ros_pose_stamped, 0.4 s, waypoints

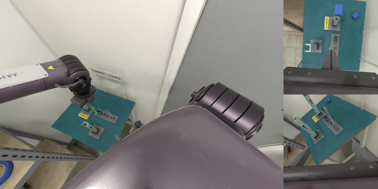R 283 -68 182, 75 20 -63, -1 -95 -32, 110. L 514 12 300, 29 15 -94, 48 -88 1, 0. Base. Head -39 56. Camera 110 -47 794, 43 -35 -84, -63 -77 0
right_pose: {position: {x: 0.2831, y: -0.0679, z: 0.1824}, orientation: {x: -0.899, y: 0.073, z: -0.407, w: 0.144}}
right_gripper: {position: 0.1100}
left_pose: {position: {x: 0.5137, y: 0.0120, z: 0.2998}, orientation: {x: -0.955, y: -0.244, z: -0.163, w: 0.039}}
left_gripper: {position: 0.0002}
base: {forward: 0.0000, left: 0.0000, turn_left: 0.000}
head: {pan: -0.685, tilt: 0.985}

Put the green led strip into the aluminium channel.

right_pose: {position: {x: 0.2830, y: -0.0672, z: 0.1827}, orientation: {x: -0.899, y: 0.073, z: -0.407, w: 0.144}}
left_pose: {position: {x: 0.4687, y: 0.0942, z: 0.3709}, orientation: {x: -0.955, y: -0.247, z: -0.161, w: 0.034}}
left_gripper: {position: 0.0000}
base: {forward: 0.0001, left: -0.0001, turn_left: 0.000}
